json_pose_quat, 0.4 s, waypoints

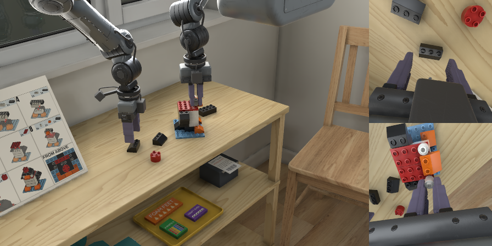R 278 4 120, -1 0 -100, -65 -76 0, 14. L 361 206 57, 1 0 -100, -58 81 0, 62. Base. Camera -604 937 719, 63 -62 -47, -72 -70 -3
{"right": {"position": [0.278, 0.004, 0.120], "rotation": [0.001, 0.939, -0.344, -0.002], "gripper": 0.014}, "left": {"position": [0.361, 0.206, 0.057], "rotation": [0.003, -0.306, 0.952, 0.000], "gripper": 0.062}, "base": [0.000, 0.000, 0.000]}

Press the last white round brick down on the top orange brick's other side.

{"right": {"position": [0.281, 0.001, 0.112], "rotation": [0.003, 0.937, -0.348, -0.004], "gripper": 0.000}, "left": {"position": [0.360, 0.207, 0.056], "rotation": [0.002, -0.308, 0.951, 0.004]}, "base": [-0.001, 0.000, 0.000]}
